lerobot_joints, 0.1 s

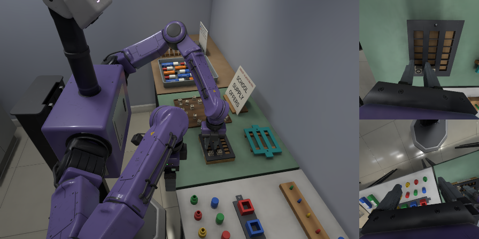R joints 146 67 63 142 86 111 -146, 298 -200 236, 0 0 -100, 0 100 0, 94. L joints 120 15 50 99 -44 -67 -8, 471 45 66, 0 0 -100, 100 -5 0, 27. Torso joints 753. Base. Camera 307 -588 819, 3 73 -69, 100 -3 1
{"right_j1.pos": 145.8, "right_j2.pos": 67.3, "right_j3.pos": 63.1, "right_j4.pos": 141.6, "right_j5.pos": 86.3, "right_j6.pos": 110.7, "right_j7.pos": -146.4, "right_grip.pos": 100, "left_j1.pos": 119.7, "left_j2.pos": 14.6, "left_j3.pos": 49.6, "left_j4.pos": 99.3, "left_j5.pos": -43.6, "left_j6.pos": -67.5, "left_j7.pos": -8.4, "left_grip.pos": 29, "t1.pos": 753.3, "forward.pos": 0.0, "left.pos": 0.0, "turn_left.pos": 0.0}

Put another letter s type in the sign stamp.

{"right_j1.pos": 145.8, "right_j2.pos": 67.1, "right_j3.pos": 63.2, "right_j4.pos": 141.5, "right_j5.pos": 86.4, "right_j6.pos": 110.7, "right_j7.pos": -146.3, "right_grip.pos": 100, "left_j1.pos": 117.8, "left_j2.pos": 25.9, "left_j3.pos": 52.0, "left_j4.pos": 105.7, "left_j5.pos": -50.3, "left_j6.pos": -72.0, "left_j7.pos": -34.0, "left_grip.pos": 29, "t1.pos": 752.8, "forward.pos": 0.0, "left.pos": 0.0, "turn_left.pos": 0.0}
